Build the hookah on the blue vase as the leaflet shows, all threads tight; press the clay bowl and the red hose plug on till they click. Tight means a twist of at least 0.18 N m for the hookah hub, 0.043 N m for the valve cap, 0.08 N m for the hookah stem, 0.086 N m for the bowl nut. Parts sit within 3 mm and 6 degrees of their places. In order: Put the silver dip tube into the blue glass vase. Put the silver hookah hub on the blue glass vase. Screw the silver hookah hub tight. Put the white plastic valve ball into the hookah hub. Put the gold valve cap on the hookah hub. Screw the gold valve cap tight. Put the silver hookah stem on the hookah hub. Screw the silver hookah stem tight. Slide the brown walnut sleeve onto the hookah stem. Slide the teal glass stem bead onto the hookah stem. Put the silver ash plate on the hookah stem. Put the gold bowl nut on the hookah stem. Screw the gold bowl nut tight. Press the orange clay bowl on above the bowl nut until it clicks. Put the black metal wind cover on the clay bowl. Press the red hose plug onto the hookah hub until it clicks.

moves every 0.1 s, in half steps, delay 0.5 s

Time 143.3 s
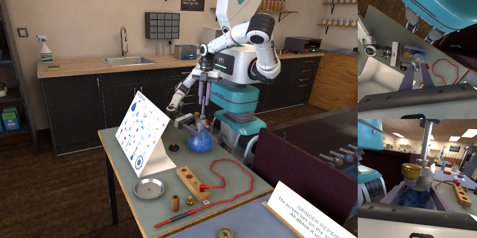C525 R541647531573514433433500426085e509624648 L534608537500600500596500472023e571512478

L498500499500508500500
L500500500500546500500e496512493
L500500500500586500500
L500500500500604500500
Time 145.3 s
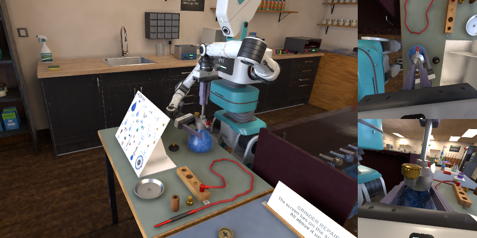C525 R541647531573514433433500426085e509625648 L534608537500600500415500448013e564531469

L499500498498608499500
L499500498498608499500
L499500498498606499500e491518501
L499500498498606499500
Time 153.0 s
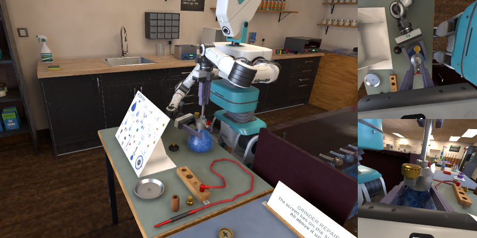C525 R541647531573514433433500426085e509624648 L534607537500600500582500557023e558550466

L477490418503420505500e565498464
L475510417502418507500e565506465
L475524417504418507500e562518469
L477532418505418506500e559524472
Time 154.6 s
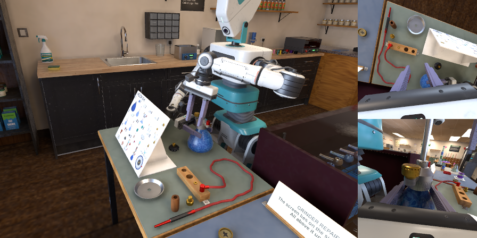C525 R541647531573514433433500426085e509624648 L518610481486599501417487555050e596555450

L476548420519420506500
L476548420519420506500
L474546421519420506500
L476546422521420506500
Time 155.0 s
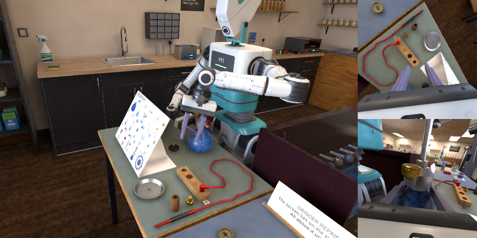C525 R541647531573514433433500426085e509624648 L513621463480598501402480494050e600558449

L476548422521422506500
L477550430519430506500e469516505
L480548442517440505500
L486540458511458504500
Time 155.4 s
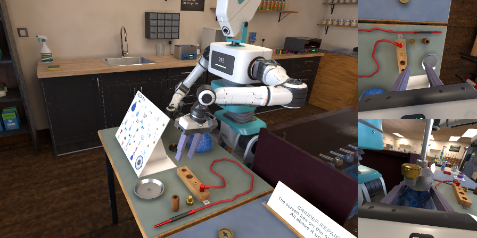C525 R541647531573514433433500426085e509624648 L508632445476597502425482436050e599563450

L492532479506478502500
L494520494501492502500
L498510499
hold
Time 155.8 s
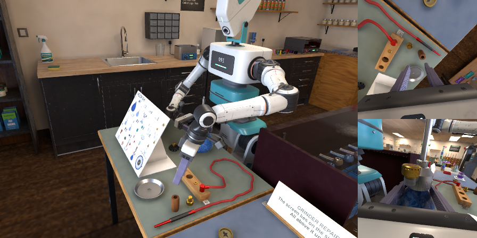C525 R541647531573514433433500426085e509624648 L503643428471596502474494403050e593567451

hold
L499514502
L501530502
L502546501
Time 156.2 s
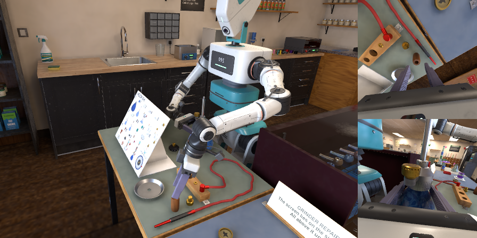C525 R541647531573514433433500426085e509624648 L501650422469595502496500400050e589571452

L502552501
L500544500
L500530500
L500516500
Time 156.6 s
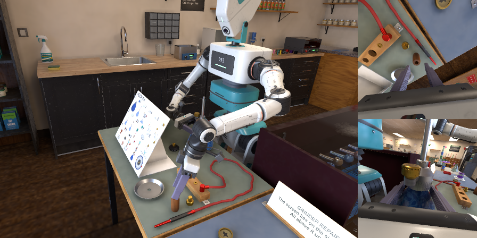C525 R541647531573514433433500426085e509624648 L501651422469595501495500400050e589571452

hold
hold
L500500500500500500476
hold
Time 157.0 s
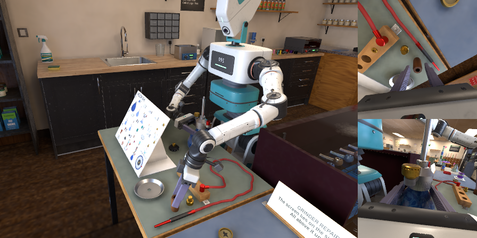C525 R541647531573514433433500426085e509624648 L501661422469595501495500400050e587576453

hold
hold
hold
hold
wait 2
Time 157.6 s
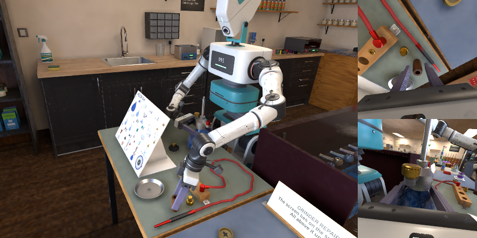C525 R541647531573514433433500426085e509624648 L501663422469595501495500400050e587576453

L500486500
L503468505
L507452525499508498500
L513444546499516498500
L518440566499524496500
L522440580500528494500
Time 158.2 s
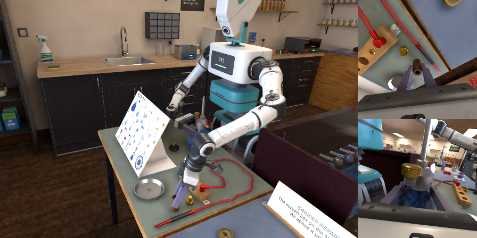C525 R541647531573514433433500426085e509624648 L501663422469595501495500400030e587576453

L524440587499532496500
L524442591499532496500
L526442592500532494500
L526442592502534494500
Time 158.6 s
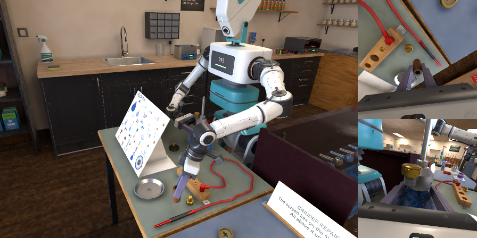C525 R541647531573514433433500426085e509624648 L503654427470595502489499401030e592572451

L526442592501534496500e511476497
L524442593501532496500
L524442593503532497500
L524442593503534497500
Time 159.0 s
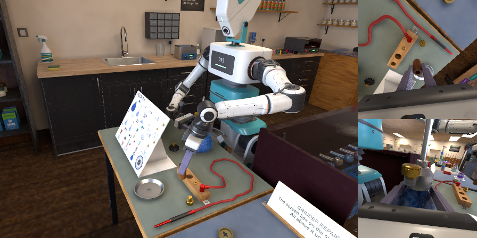C525 R541647531573514433433500426085e509624648 L508640446474596506467497405030e600566450

L526442592503534497500
L526442592503532497500
L524442591502532499500
L524442591504534499500
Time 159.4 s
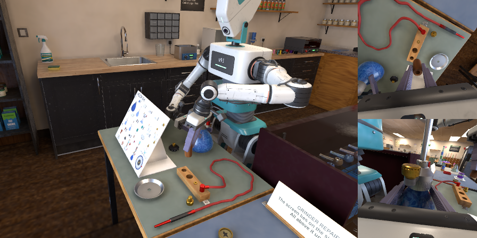C525 R541647531573514433433500426085e509625648 L514627466479597511445498416030e603561449

L524440591504534499500e469472505
L524442591504532499500
L524442591504532499500
L524442591506532500500
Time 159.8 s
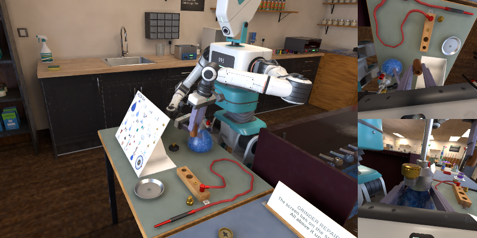C525 R541647531573514433433500426085e509625648 L520614486484597517426500432030e601558449

L524442591506532502500
L525446589506532502500
L524456580506528502500
L519468568506524502500
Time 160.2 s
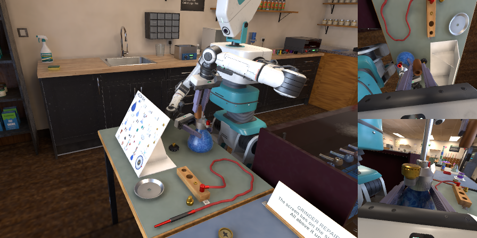C525 R541647531573514433433500426085e509625648 L526601506489597522412501453030e594552451

L511490545506516502500e480486511
L506508523504508501500e493496504
L501508509
L499504502
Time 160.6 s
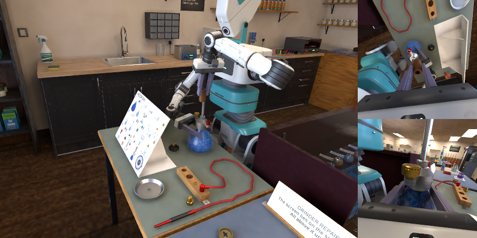C525 R541647531573514433433500426085e509625648 L531589526494596527403501476030e583546454

hold
hold
hold
hold
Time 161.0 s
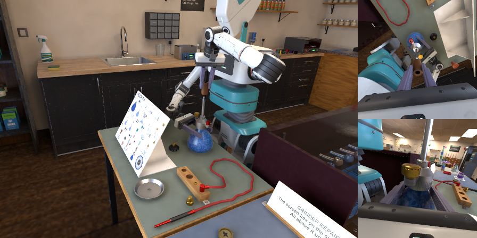C525 R541647531573514433433500426085e509624648 L534586537497595531401500489030e578543457

L499510498
L497522497501500498500
L499532498
L498538499
L500550500
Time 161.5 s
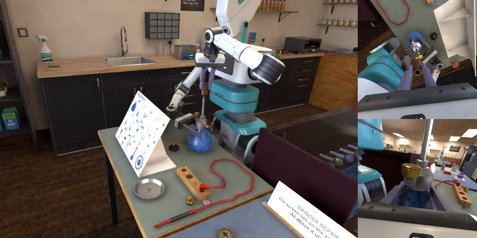C525 R541647531573514433433500426085e509624648 L534586537496595531401500489030e578543457

L500560500
L498566499
L501564498
L501558498
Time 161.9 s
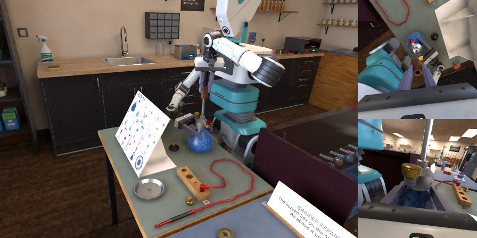C525 R541647531573514433433500426085e509624648 L534592537497595531401501489030e578545456

L500550500e503520497
L500538500e502510499
L500524500
L500512500
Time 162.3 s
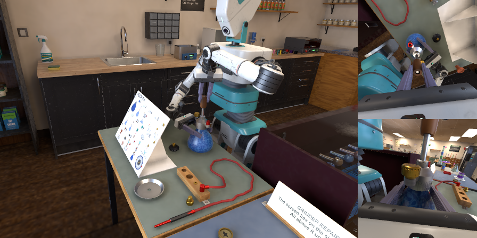C525 R541647531573514433433500426085e509624648 L534605537497595531401501489030e578552455

hold
hold
R499506502502500501540 L498502499500500500514
R499506502502500501540
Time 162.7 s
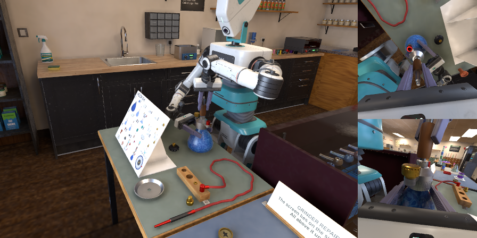C525 R541647531573514433433500426085e509624648 L534615537497595531401501489030e579557454

R499506502500500500540
R499506502500500500540
R498500499500500500526 L500500500
hold
R494500506 L500490500
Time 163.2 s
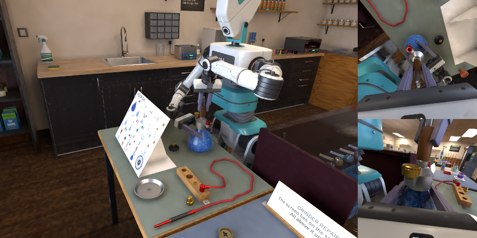C525 R541647531573514433433500426085e509624648 L534616537497595531401500489030e579557454

R483500516 L500476500
R466498529 L500458500
R449494543 L500438500
R438492559503498503500 L498424499
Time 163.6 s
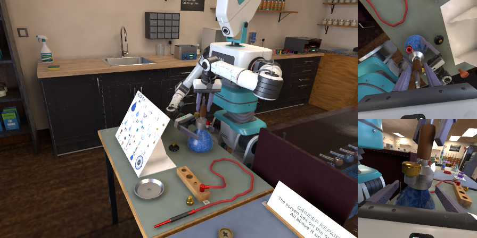C525 R540648531573514433433500426125e509625648 L534616537497595531401501489044e579557454

R432492573503494509500 L498416499
R438500586506486523460 L489426488496500499500
R452514596513474540460 L473446467489498496500
R462528597519468554460 L461486448484496497500e486478510
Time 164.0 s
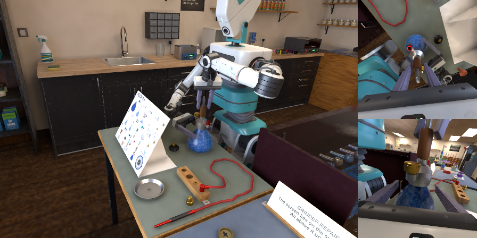C525 R536647534573515433433500426128e508623650 L534611536497595531401500489044e579555454

R463540595521468561460 L454538440480494496500e486498506
R455542593523468561466 L457576441478494495500e482514505
R440538595525470562500 L463592449476494497500e475524507
R427528595525472562500 L472592460477494499500e477526506
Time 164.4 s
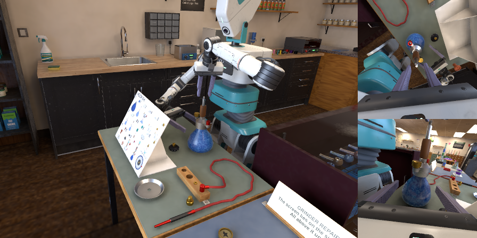C525 R522646550574523437436496423128e503616659 L533594535497595530401500488044e578547456

R421518593523476561500 L483582472482494499500
R416506589522480559500 L491566483485496500500
R413496586521482555500 L495544490489498501500
R418490577518484550500 L497526495
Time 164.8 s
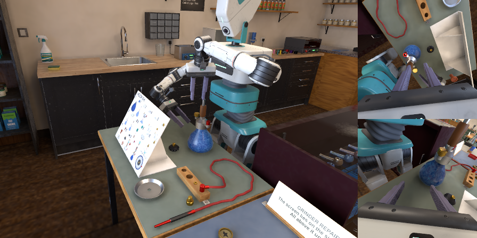C525 R513654571567563462461487409088e495603667 L524599523499599517401502485044e574546457

R427488568516488545500
R446496548513492533500
R469510526507494517500
R486514510502498507500
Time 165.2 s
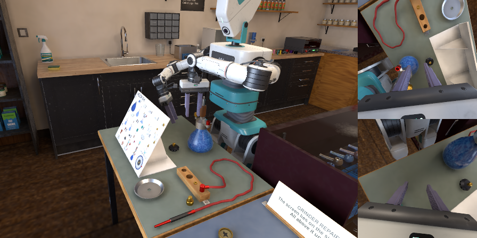C525 R496658592535593485484491402064e493592674 L519617517501600502402501480044e569552459

R497510503501500502500
hold
hold
hold
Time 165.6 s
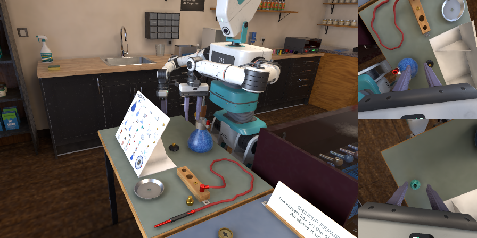C525 R480656607504600499495499400064e495585681 L519620516500600500402500480044e568553459

R502512499
R505526497
R505540497
R501548498
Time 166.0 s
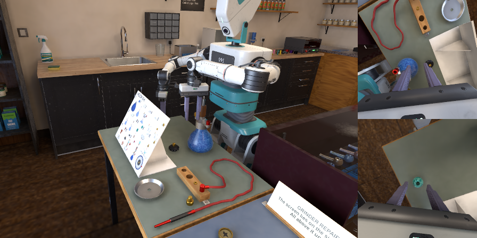C525 R479658608500600500496500400064e495586681 L519620516500600500402500480044e568553459

R500542500
R500528500
R500514500
hold
